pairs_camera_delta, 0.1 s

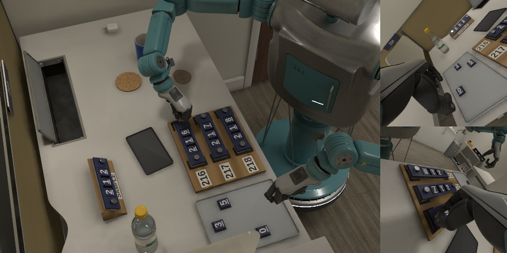R -30 -26 1510, -1 62 79, 75 52 -40, 4, tips 15 32 124, 16 59 126, 7 44 64. L 253 193 1208, 0 62 79, 95 -25 20, 22, tips 16 -21 107, 16 -73 108, 7 -44 74. Base. Camera 1228, 0 -62 -79

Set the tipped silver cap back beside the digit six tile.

R: position x=+0 y=+4 z=+0 grip=-4 thumb thumb_x=+1 thumb_y=+13 thumb_z=-4 index index_x=+2 index_y=-13 index_z=-4 middle middle_x=+0 middle_y=+1 middle_z=-1 | L: position x=+0 y=+0 z=+0 thumb thumb_x=+0 thumb_y=+0 thumb_z=+0 index index_x=+0 index_y=+1 index_z=+0 middle middle_x=+0 middle_y=+0 middle_z=-1
